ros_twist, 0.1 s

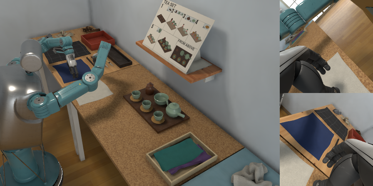R 661 38 137, 0 0 -100, 8 100 0, 44, tips 15 17 124, 21 77 125, 4 76 126. L 476 52 136, 0 0 -100, 8 100 0, 45, tips 15 -17 125, 21 -76 126, 4 -77 126. Base. Camera -93 -1439 1098, 49 64 -59, 80 -60 1

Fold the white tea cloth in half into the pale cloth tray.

right_twist: {linear: {x: -0.011, y: -0.054, z: -0.084}, angular: {x: 0.00, y: 0.00, z: 0.00}}
right_gripper: {position: 0.046}
right_thumb: {thumb_x: 0.000, thumb_y: 0.000, thumb_z: 0.000}
right_index: {index_x: 0.000, index_y: 0.000, index_z: 0.000}
right_middle: {middle_x: 0.000, middle_y: 0.009, middle_z: -0.010}
left_twist: {linear: {x: -0.013, y: -0.061, z: -0.081}, angular: {x: 0.00, y: 0.00, z: 0.00}}
left_gripper: {position: 0.045}
left_thumb: {thumb_x: 0.000, thumb_y: 0.000, thumb_z: 0.000}
left_index: {index_x: 0.000, index_y: -0.009, index_z: 0.000}
left_middle: {middle_x: 0.000, middle_y: 0.000, middle_z: 0.000}
cmd_vel: {linear: {x: 0.000, y: 0.000}, angular: {z: 0.00}}
